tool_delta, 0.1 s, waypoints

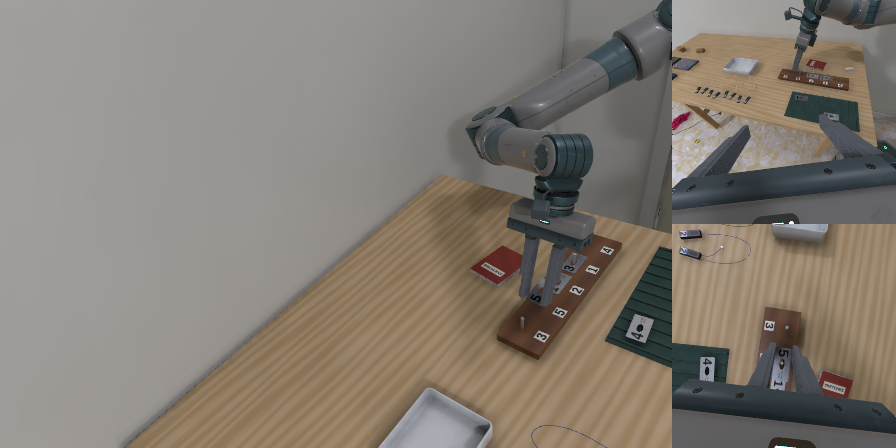R 242 686 670, -18 97 -18, -72 0 70, 29. L 614 514 436, -69 66 28, 34 -4 94, 128. Camera 1550, -10 57 82, 98 18 0

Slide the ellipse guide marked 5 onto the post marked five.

R497500501500510500498 L500500500500500500500
